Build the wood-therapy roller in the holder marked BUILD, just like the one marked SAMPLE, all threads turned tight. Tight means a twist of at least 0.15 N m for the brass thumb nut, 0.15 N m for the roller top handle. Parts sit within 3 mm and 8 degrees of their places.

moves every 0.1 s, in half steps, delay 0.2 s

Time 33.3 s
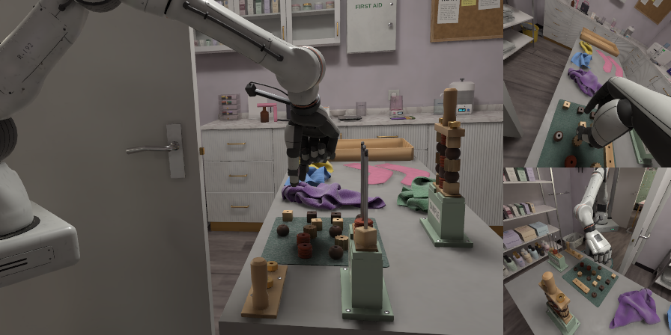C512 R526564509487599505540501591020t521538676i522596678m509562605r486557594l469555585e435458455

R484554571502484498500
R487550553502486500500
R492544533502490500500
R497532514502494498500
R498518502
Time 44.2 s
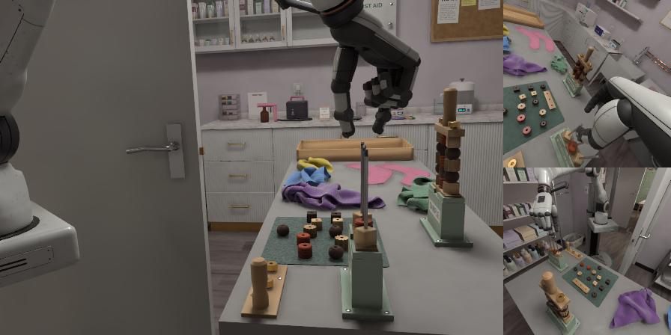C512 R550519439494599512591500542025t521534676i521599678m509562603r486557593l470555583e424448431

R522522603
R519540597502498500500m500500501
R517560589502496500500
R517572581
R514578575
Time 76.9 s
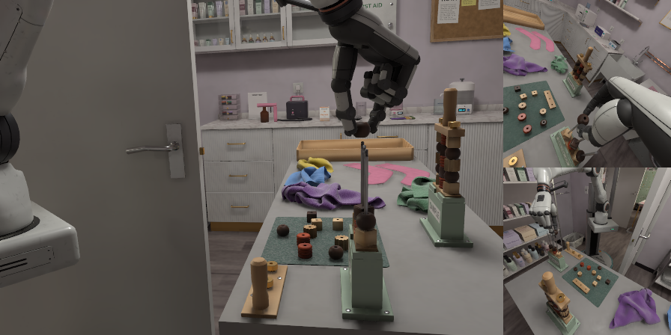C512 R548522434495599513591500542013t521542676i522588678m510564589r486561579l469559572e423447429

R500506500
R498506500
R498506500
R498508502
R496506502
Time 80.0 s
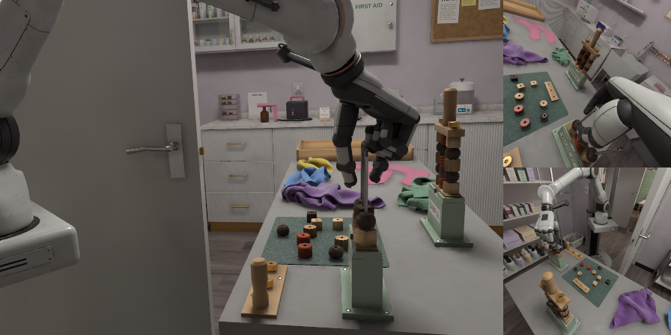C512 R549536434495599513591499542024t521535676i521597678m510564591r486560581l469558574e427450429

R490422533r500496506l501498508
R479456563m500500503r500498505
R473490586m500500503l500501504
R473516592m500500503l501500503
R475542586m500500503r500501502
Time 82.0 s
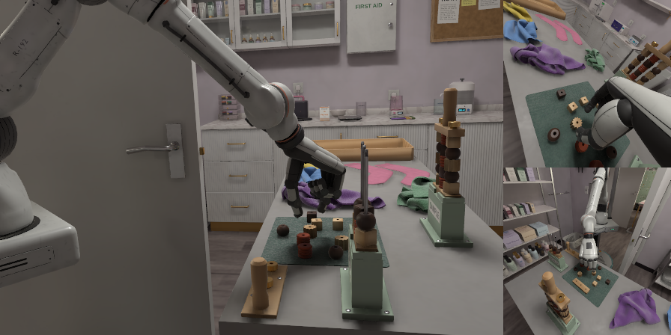C512 R533580496494599512590500543025t521534676i521599678m509561605r486557594l470556585e430453452

R500506500
R498506500500498500500
hold
R498500498
hold
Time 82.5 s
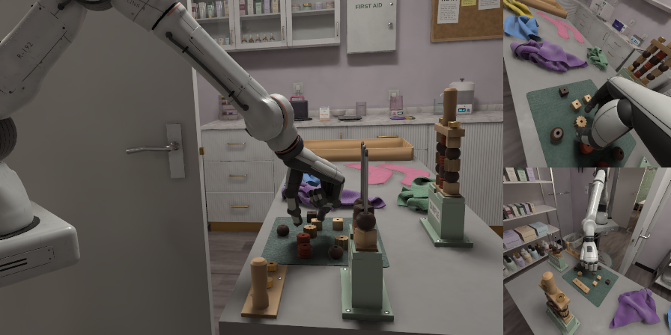C512 R533584497494599512590500544025t521534676i521599678m509561605r486557594l470556585e432454453

hold
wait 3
R500498498
hold
hold
hold
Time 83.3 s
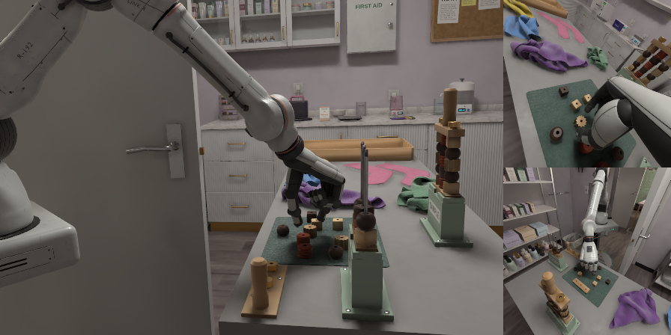C512 R533584496494599512590500544025t521534676i521599678m509561605r486557594l470556585e432454453

R500514500
R500528500
R500532500
R500524500
R498512500
R498502500
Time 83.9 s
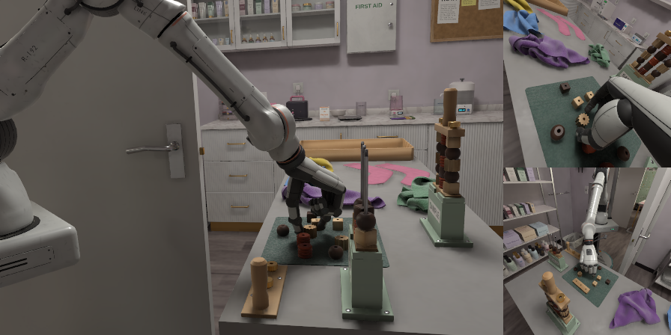C512 R533590496493599512590500544025t521534676i521599678m509561605r486557594l470556585e435458453

hold
hold
Rt500504501i500494500
Rt500510501i500488500
Rt500511500
Rt500505499i500495499m500501499r500500499l500500499
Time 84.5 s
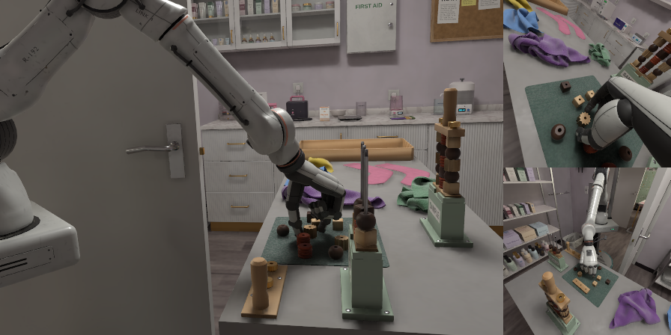C512 R533591497494599512590500544022t521536677i521597678m509561605r486557594l470556585e435458453

Rt501509497i502491497m500500496r500501497l500500497
Rt501514496i502485495m500499495r500500496l501500496
R498480498t501515496m500500495r500500496l501501496
R498448498i502486496m500500495r500500496l501501496
R503422482m500500495r500500496l501501496
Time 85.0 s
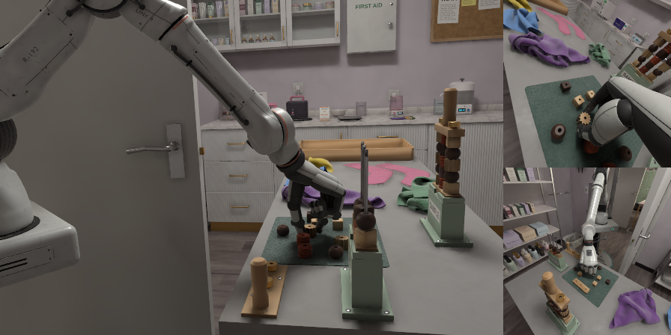C512 R533591497494599512590500544012t521542676i522590678m509561601r486557590l470556581e435457453

R505414454m500500496r500501496
R508416433500502500500m500500496r499501496l500501497
R510416427m500500496r499501496l500501497
R510416427500500502500m500500496r499501496l500501497
R510416427m500501496r500501497l500501497
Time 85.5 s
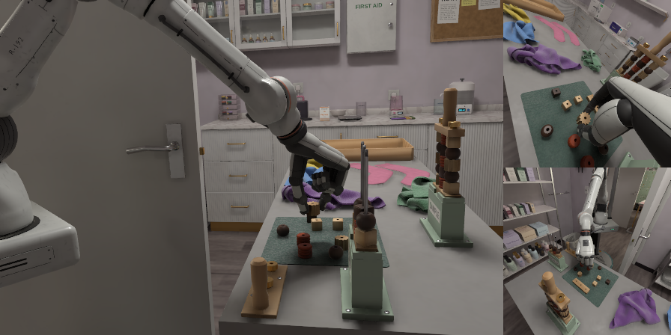C512 R535570486495599513590499543012t521542676i522590678m509562594r486558584l470558576e425448446

R510414427
R510414427m500502498r500502498l500501499
R510416427
R510416427
R510414427
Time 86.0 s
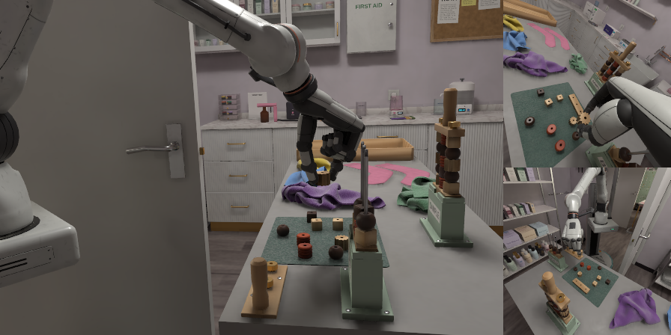C512 R537547467495599513590499543013t521542676i522590678m510563589r486559580l469559573e418443439

R510414427500502502500
R510418425
R510420423
R511432417
R513450405
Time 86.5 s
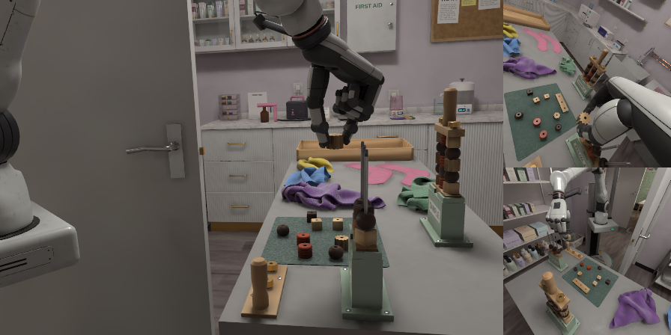C512 R540525447494599513591500542013t521542676i522590678m510564589r486560580l469559573e416442433

R514470399
R514486399
R511504413
R507520440
R504526468
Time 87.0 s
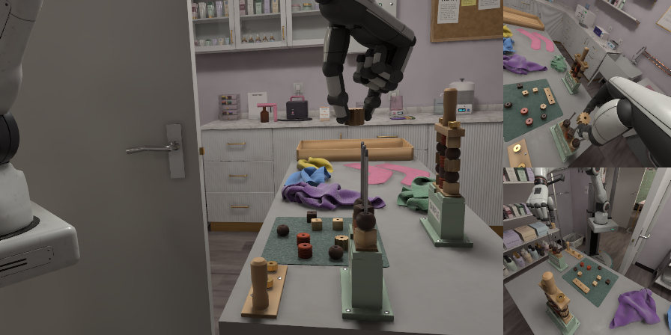C512 R544516418494599513591500542013t521542676i522590678m510564589r486560580l469559573e422447424

R499520490
R498514500
R498508502
R498506502
hold
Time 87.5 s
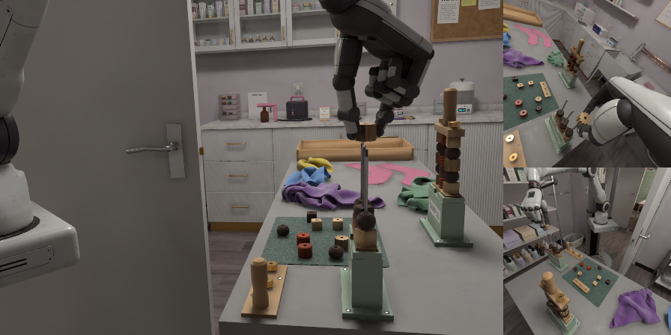C512 R545521414494599513591500542013t521542676i522590678m510564589r486560580l469559573e424449422

hold
R496498500500502498500
hold
hold
hold
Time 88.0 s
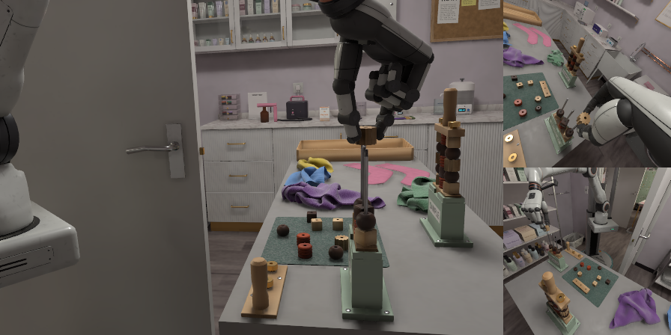C512 R544522414495599513591500542013t521542676i522590678m510564589r486560580l469559573e423449422

hold
hold
hold
R496498502
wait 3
R500498500
R500502500
R500506498
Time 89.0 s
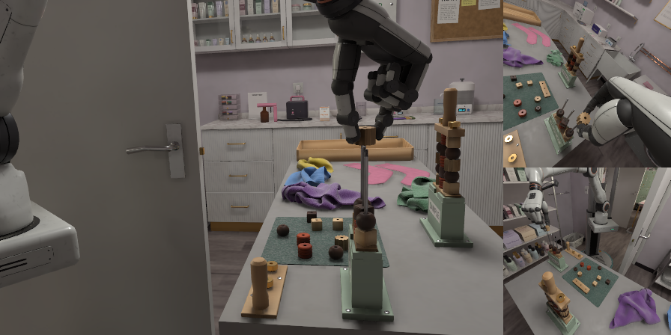C512 R545522414495599513591500542013t521542676i522590678m510564589r486560580l469559573e423449422

R500508500
R498508500
R498508500
R498506500
R498506500
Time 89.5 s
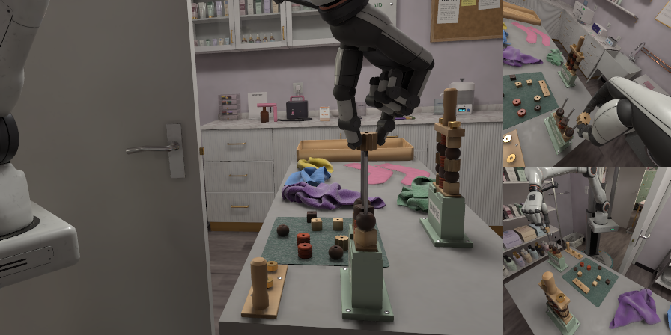C512 R545524414495599513591500542013t521542676i522590678m510564589r486560580l469559573e424449422

R496504500
hold
R498498500
hold
hold
R498524502
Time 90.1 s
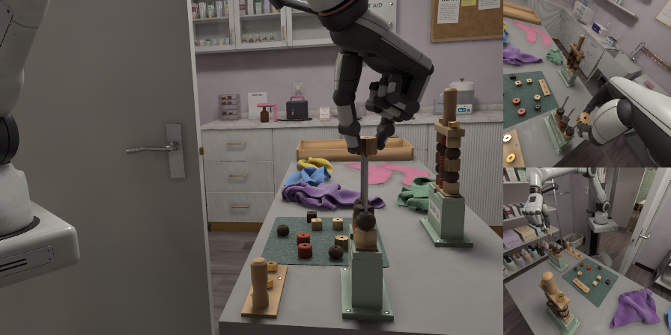C512 R545526414495599513591500542013t521542676i522590678m510564589r486560580l469559573e424449422

R496554502t502514496r499501499
R496574502
R498572500500500500500
R496562500
R496550500
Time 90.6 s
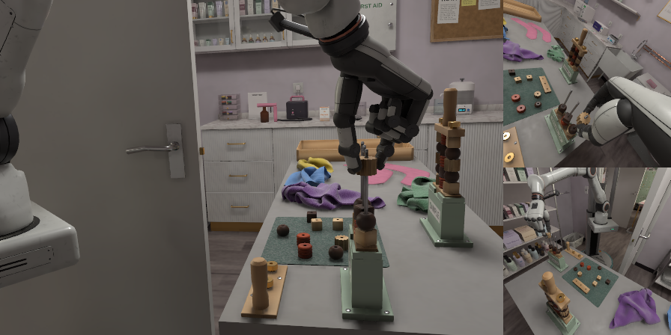C512 R545538414494599513591500542013t522543676i522590678m510564589r485561579l469559572e427452421

R496534500
R498520500
R498508502
hold
hold
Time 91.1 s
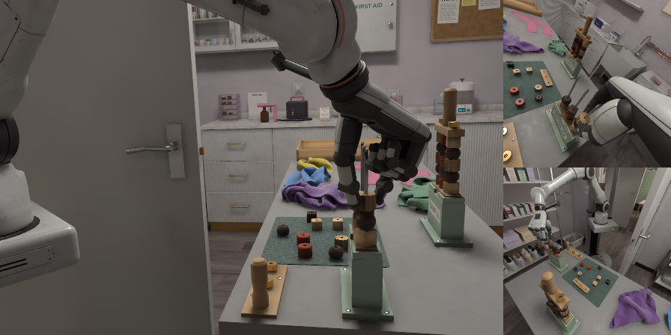C512 R545549414494599513591500542013t522543676i522590678m510564589r485561579l469559572e429453420

hold
hold
R498500500t500510497i501489497
Rt500503499i500496499
R496500500t500499500i500501500
R496494500t500499500i500502500
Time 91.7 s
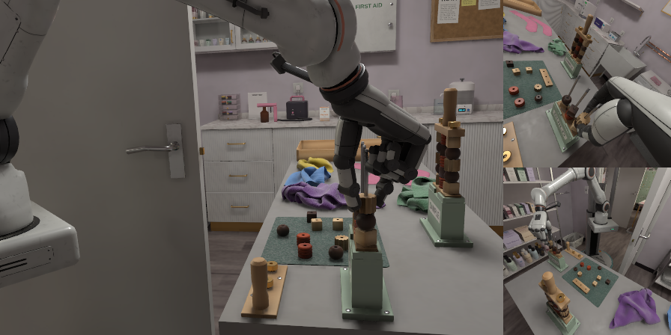C512 R545549414494599513591500542014t522542676i522590678m510564589r485561579l469559572e429453420

R498466500t500499500i500502500
R498434500t500498500i500502500
R498408500t500494500i500505500m500499502r500499502l500499502
R498400500i500505500m500501505r501496504l500500504
R498394504i500504500m500497511r500498509l500499505
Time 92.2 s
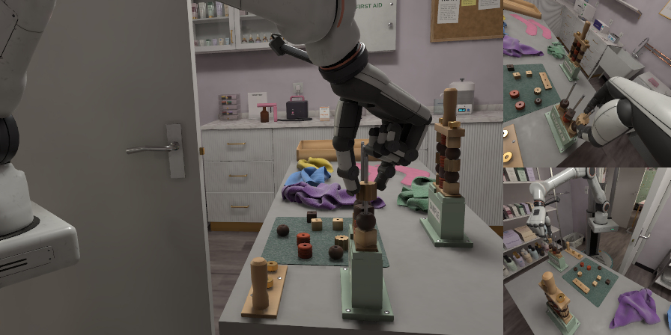C512 R545537414495599513591499542019t522539676i522594678m510564590r485560580l469559573e426451421

R493402516i500502500m499497511r500499506l501497508
R481438549m499499509r500500504
R468476582r500500503l501499503
R461500598500498502500m500501503r500500503l501500502
R461508600m500500502r500500503l501500502
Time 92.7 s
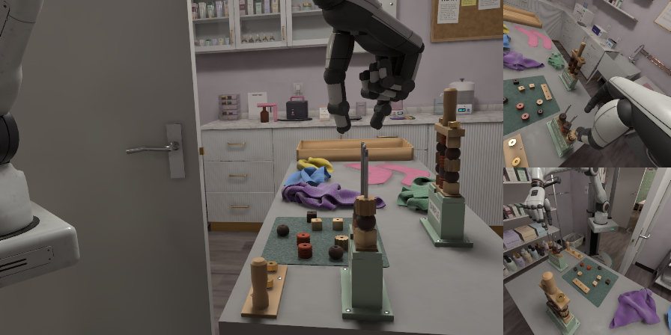C512 R542518424495599513591500542024t522535676i522599678m509562603r486557588l469556582e419445427

R463526594500498500500m500500502r500500503
R465544588r500500503l501499502
R468562576
R472574566
R475582557r500500501
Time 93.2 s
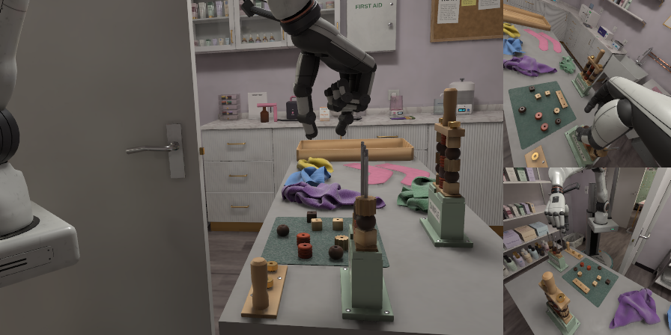C512 R533527449494599512590500543024t522535676i522599678m509561605r486557593l470555585e410439435

R477584553
R477588551
R479590549
R482592539500498498500
R487596527
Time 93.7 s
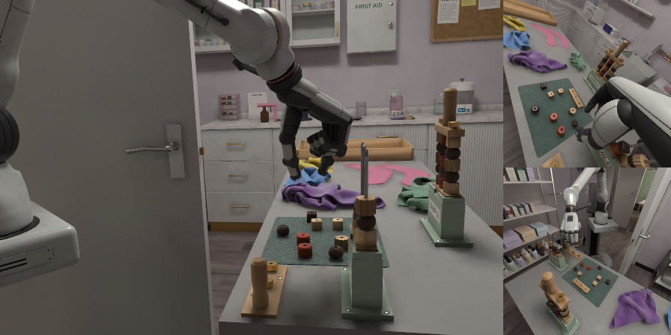C512 R527551464494599512590500543025t522535676i522599678m509562605r486557594l470555585e412441439

R493598514
R496592504
R496578500
R498560498
R500540498
